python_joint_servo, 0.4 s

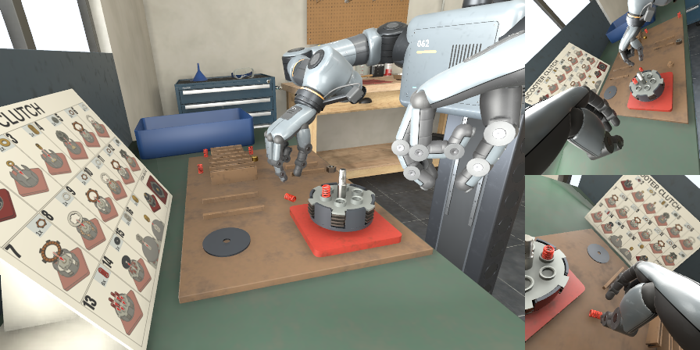R joints 72 40 -75 109 42 -80 85, 582 31 78, 0 1 -100, 100 5 0, 10, tips 17 28 124, 25 66 125, 6 44 74, -13 40 67. L joints 44 86 -28 96 115 -73 -38, 571 355 185, 1 0 -100, -52 85 0, 16, tips 17 -31 123, 25 -63 125, 6 -63 125, -13 -40 66. Torso joints 579. Base. Camera 849 541 310, -35 -86 -38, -92 40 -6
right.servo_j([1.265, 0.697, -1.313, 1.901, 0.733, -1.395, 1.488])
right.gripper.move(0.010)
right.move_thumb(0.017, 0.028, 0.124)
right.move_index(0.025, 0.066, 0.125)
right.move_middle(0.006, 0.044, 0.074)
right.move_ring(-0.013, 0.040, 0.067)
left.servo_j([0.762, 1.505, -0.486, 1.683, 2.012, -1.275, -0.663])
left.gripper.move(0.016)
left.move_thumb(0.017, -0.031, 0.123)
left.move_index(0.025, -0.063, 0.125)
left.move_middle(0.006, -0.063, 0.125)
left.move_ring(-0.013, -0.040, 0.066)
torso.move(0.579)
base.move(0.000, 0.000, 0.000)

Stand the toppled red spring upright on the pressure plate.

right.servo_j([1.265, 0.696, -1.313, 1.900, 0.732, -1.394, 1.488])
right.gripper.move(0.012)
right.move_thumb(0.017, 0.026, 0.124)
right.move_index(0.025, 0.067, 0.125)
right.move_middle(0.006, 0.044, 0.075)
left.gripper.move(0.043)
left.move_thumb(0.017, -0.002, 0.126)
left.move_index(0.028, -0.093, 0.127)
left.move_middle(0.006, -0.044, 0.096)
